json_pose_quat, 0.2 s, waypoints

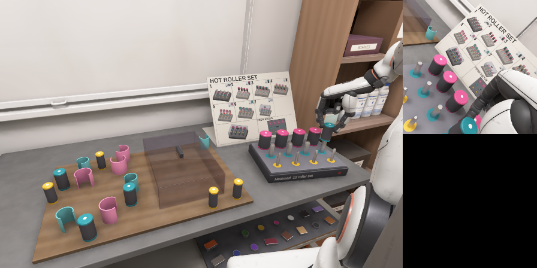R 603 -290 159, 0 0 -100, 82 57 0, 15, tips 22 42 176, 22 92 178, 10 64 89, -15 60 80, -31 59 73. Base. Camera -115 283 540, 87 -12 -47, -13 -99 2
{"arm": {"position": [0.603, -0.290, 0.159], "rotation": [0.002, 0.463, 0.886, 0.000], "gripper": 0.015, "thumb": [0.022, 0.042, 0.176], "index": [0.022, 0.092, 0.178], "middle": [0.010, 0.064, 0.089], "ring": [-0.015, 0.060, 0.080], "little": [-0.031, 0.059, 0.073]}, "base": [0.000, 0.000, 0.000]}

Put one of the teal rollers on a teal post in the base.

{"arm": {"position": [0.602, -0.290, 0.130], "rotation": [-0.001, 0.463, 0.887, -0.002], "gripper": 0.000, "thumb": [0.023, 0.056, 0.173], "index": [0.024, 0.078, 0.174], "little": [-0.030, 0.059, 0.073]}}
